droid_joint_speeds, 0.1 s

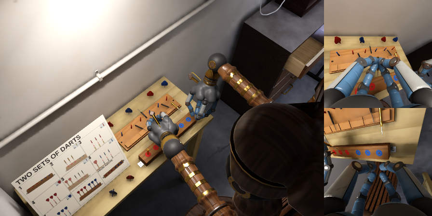R joints -1 -3 3 100 23 -103 144, 487 -152 109, -10 38 -92, -79 -59 -16, 22, tips 0 -21 179, 20 0 179, 0 20 179, -20 0 179. L joints -1 -18 -13 103 18 -34 128, 581 23 135, 71 -39 -58, 27 -61 74, 1, tips 0 10 179, 11 0 180, 1 -11 179, -11 0 179. Torso joints 711. Base. Camera 46 576 1431, 37 -40 -84, -70 -71 3

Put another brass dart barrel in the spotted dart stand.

[0.00, 0.01, 0.00, -0.01, 0.00, 0.00, 0.00, 0.89, 0.000, 0.000, 0.000, 0.000, 0.000, 0.000, 0.000, 0.000, 0.000, 0.000, 0.000, 0.000, -0.12, -0.33, 0.01, -0.25, 0.15, 1.45, -0.30, 1.00, 0.000, 0.000, 0.000, 0.000, 0.000, 0.000, 0.000, 0.000, 0.000, 0.000, 0.000, 0.000, 0.000, 0.000, 0.000, 0.00]
